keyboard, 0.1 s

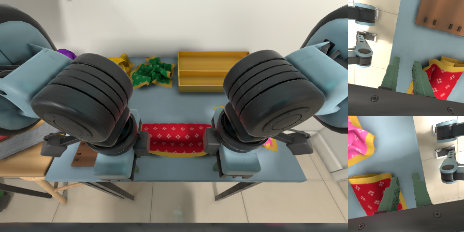R 98 322 110, 0 100 0, -3 0 -100, 23. L -88 323 106, 0 100 1, 0 -1 100, 23. Base. Head 0 54. Camera 364, 0 81 58, 100 0 0

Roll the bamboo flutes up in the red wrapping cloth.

R> r3 w4 L> d1 r3 w4
